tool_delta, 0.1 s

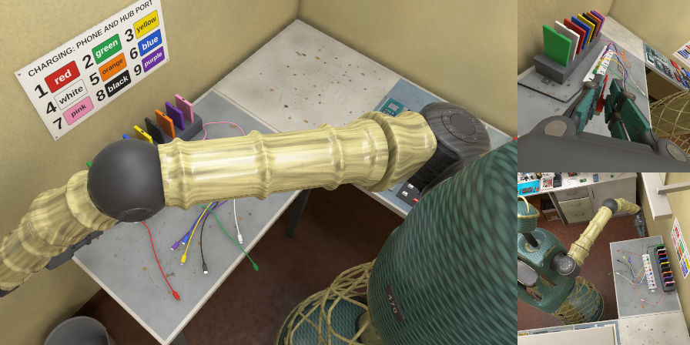R -351 940 417, 53 46 71, 84 -20 -50, 15. Camera 1117, 6 84 53, 100 -7 0

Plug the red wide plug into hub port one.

R506487546495524514491
